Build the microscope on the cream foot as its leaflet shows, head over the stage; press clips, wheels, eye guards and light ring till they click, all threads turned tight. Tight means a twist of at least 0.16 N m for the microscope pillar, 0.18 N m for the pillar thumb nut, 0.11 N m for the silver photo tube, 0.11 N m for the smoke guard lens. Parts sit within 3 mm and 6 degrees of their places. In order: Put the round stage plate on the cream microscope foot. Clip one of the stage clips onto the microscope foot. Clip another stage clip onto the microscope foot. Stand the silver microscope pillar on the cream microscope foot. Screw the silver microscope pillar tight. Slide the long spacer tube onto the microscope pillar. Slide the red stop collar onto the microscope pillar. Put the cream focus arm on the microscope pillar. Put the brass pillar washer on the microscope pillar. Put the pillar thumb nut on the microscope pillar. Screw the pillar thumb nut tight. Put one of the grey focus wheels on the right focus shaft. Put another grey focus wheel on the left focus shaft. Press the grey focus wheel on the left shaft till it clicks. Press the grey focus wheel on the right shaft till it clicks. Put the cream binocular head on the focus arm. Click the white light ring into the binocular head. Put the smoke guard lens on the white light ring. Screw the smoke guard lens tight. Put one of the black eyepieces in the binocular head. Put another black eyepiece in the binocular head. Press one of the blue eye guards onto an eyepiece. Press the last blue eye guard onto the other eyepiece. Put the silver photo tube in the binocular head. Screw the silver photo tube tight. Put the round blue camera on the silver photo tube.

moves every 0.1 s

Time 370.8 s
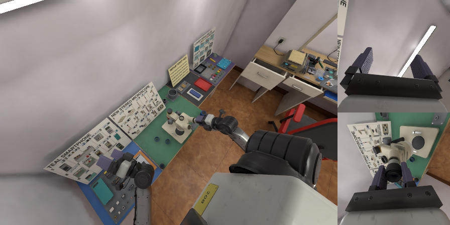C563 R546665320443570543561571465036e624635237 L433628264410484540500407463094e475662168

R497505502
R496505503500499499500
R497504502
R498502502500500500500
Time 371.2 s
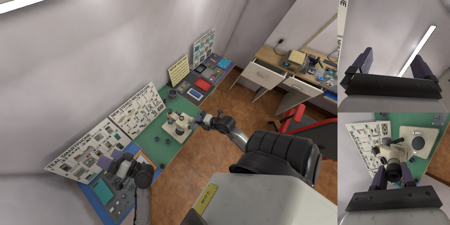C563 R545667321443571542562570466036e622637238 L433628264410484540500407463094e475662168

hold
hold
hold
R498502501
R496504502
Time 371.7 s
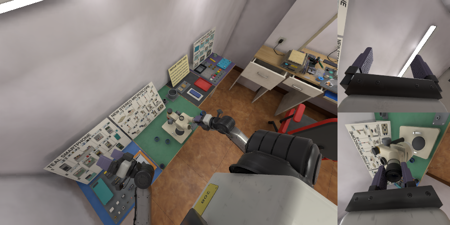C563 R544668322443571542562570465036e622637238 L433628264410484540500407463094e475662168

R494507504
R494508505
R495506504
R497503502
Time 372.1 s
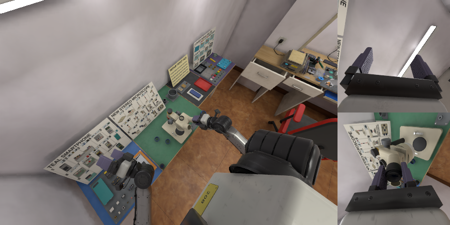C563 R542670323443571542562570465036e619640240 L433628264410484540500407463094e475662168

hold
hold
hold
R500501500500500500510
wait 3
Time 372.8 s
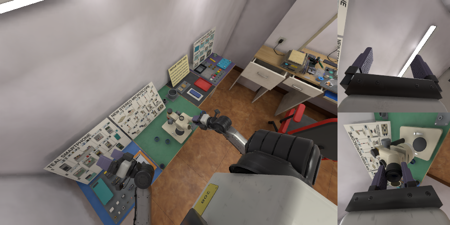C563 R542670323443571543562571465041e619640240 L433628264410484540500407463094e475662168

hold
hold
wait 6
R502496498
R506492496
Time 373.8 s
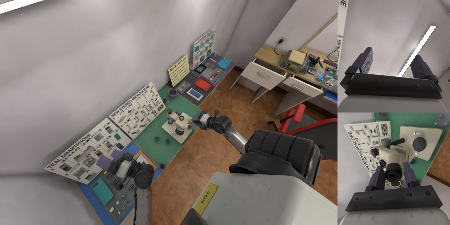C563 R542670323443571542562570465046e619640240 L433628264410484540500407463094e475662168

R511487491500499499500
R514484487500497498500
R512487481502490495500e526474498
R506495476505482492506e530471506
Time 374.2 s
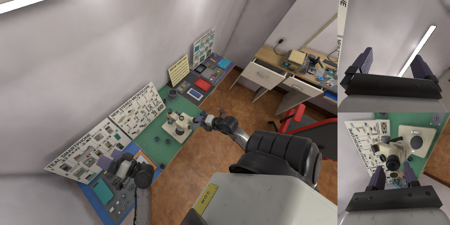C563 R547664318443572540566569470046e626633237 L433628264410484540500407463094e475662168

R494507470508473489500e527474515
R484518465510466487500e521482525
R475526461511462488500e513491533
R470530459511460490500
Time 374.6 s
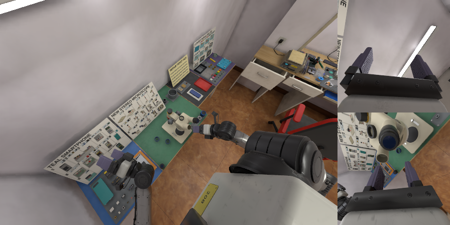C563 R542671304442578524581557512052e635625246 L433629264410484540500407463094e475662168

R465532458511459492500
R462534459511458495500
R461535461512458497500e482519547
R462535463513458498500e476521547
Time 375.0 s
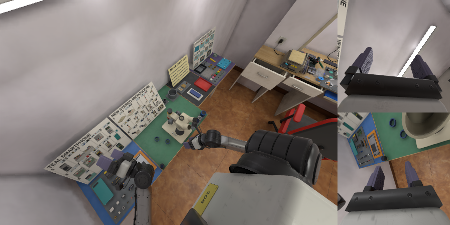C563 R527684287441580502562544565052e631631263 L433628264410484540500407463094e475662168

R463535465513458499500e470523545
R464534467512458500500e464524543
R465533470512459501500e460523540
R466532473512459503500
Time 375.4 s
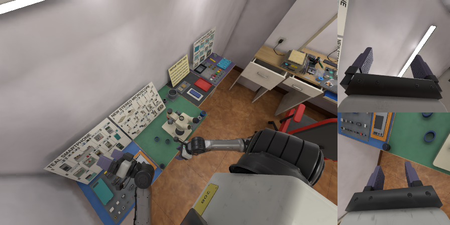C563 R512699273445582483513528595052e617641279 L433629264410484540500407463094e475662168

R467532475512459504500
R467533477511458505500
R467534479510459507500
R468535484509461508500
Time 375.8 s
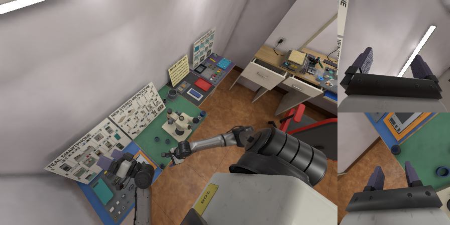C563 R499713263454582467456511589052e597648292 L433629264410484540500407463094e475662168

R472534488506467508500
R476531492504474506500
R483522496502484504500
R490513497501493502500
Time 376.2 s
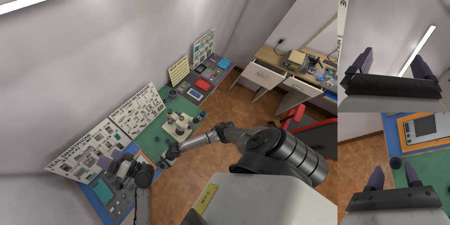C563 R490725259461581456425500567052e579652298 L433629264410484540500407463094e475662168

R496506499
R499503499
hold
hold
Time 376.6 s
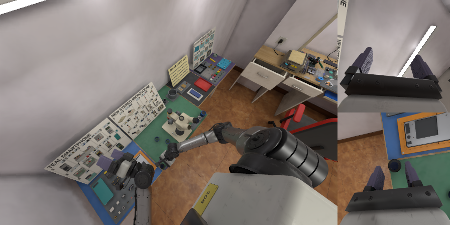C563 R489727258462581456424500566052e577652297 L433629264410484540500407463094e475662168

hold
R498503498
R495507496
R492513493500499501500
R490516491
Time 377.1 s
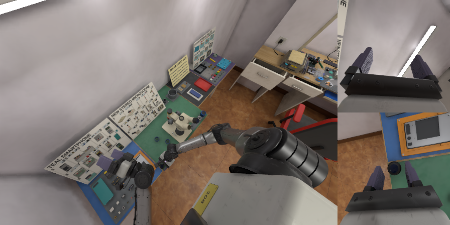C563 R487730257461581456424500565052e574653296 L433629264410484540500407463094e475662168

R492514493
R495509495
R499505498
hold
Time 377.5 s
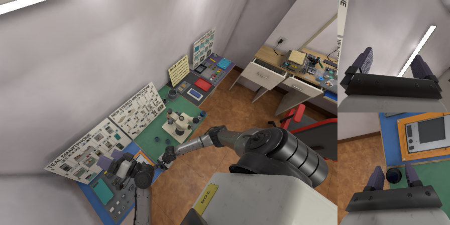C563 R485734255461581455424499565052e570655293 L433629264410484540500407463094e475662168

hold
R500500500500500500470
hold
hold
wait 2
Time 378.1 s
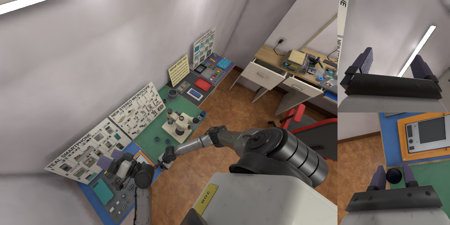C563 R485734254461581455424499565037e570655293 L433629264410484540500407463094e475662168

hold
hold
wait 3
R501494500500501500500
R501485501499502500500
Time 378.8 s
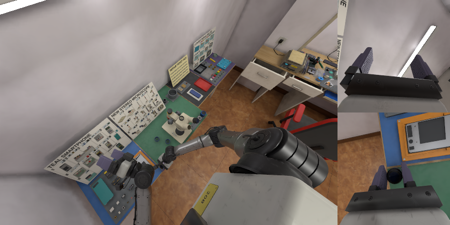C563 R485733254461581456424499565036e571655293 L433629264410484540500407463094e475662168

R504468503497506501500
R507453506495511504500
R515443510492517506500
R520440514489522509500
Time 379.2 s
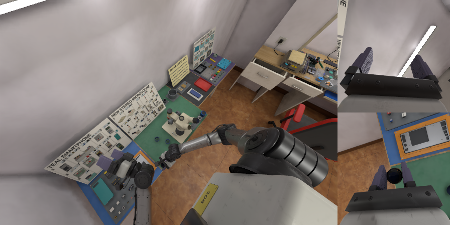C563 R488716257451576457435501576036e584651295 L433629264410484540500407463094e475662167

R525440520487527512500
R529442524487529514500
R533446528487531514500
R535449531488532515500
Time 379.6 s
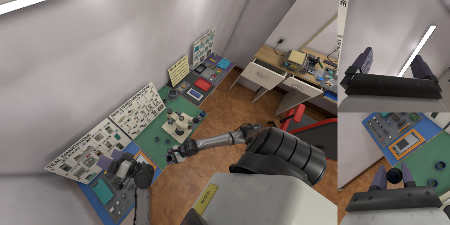C563 R499692266425558470468508594036e611641291 L433629264410484540500407463094e475662167

R536453533491533515500
R538457535494533514500
R541460538498535513500
R544462542502537512500
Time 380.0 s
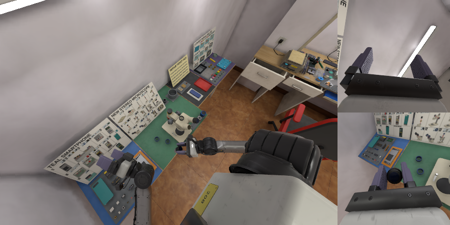C563 R515674281409540504511515598036e633628268 L433629264410484540500407463094e475662167

R547465546506538511500
R547468548508538511500
R541477546509535510500
R532486540508529509500
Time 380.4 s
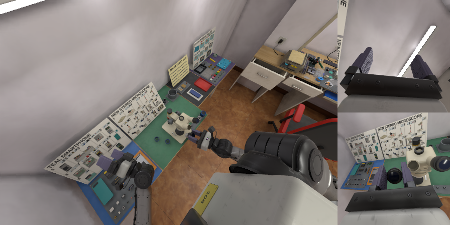C563 R533661300418524552556512582036e634622233 L433629264410484540500407463094e475662167

R519496529505519506500
R508501518503510503500
R502503508
hold
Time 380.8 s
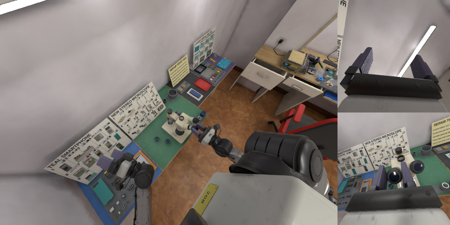C563 R537660308427517567569512572035e628626225 L433629264410484540500407463094e475662168

hold
hold
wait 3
R499501501500500501500
R497503502
